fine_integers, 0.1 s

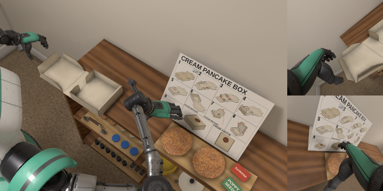R 542 -249 889, 0 -1 -100, 83 -56 0, 96, tips 14 -31 112, 21 124 112, 4 125 112, -12 128 107, -33 121 89. L 478 420 898, 8 -1 -100, -100 3 -8, 74, tips 15 -2 125, 21 -91 125, 4 -91 125, -13 -92 122, -28 -94 108. Base. Camera 13 -578 1948, 45 35 -82, 61 -79 0
54182,-24942,88933,27679,14745,-12,9600,1430,-3139,11150,2112,12355,11211,367,12520,11226,-1229,12784,10659,-3314,12071,8880,47763,42009,89832,-21547,22159,-927,7382,1494,-241,12470,2108,-9125,12524,407,-9121,12488,-1263,-9213,12159,-2796,-9352,10762,0,0,0

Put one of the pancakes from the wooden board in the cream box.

54447,-26853,88218,28124,13878,-14,9600,1527,-3611,10632,2108,13019,10691,368,13023,10751,-1204,12989,10499,-3032,12468,8384,47757,42006,89840,-21546,22158,-926,7414,1473,-289,12469,2106,-9140,12523,409,-9135,12490,-1261,-9227,12158,-2785,-9374,10802,1,1,1
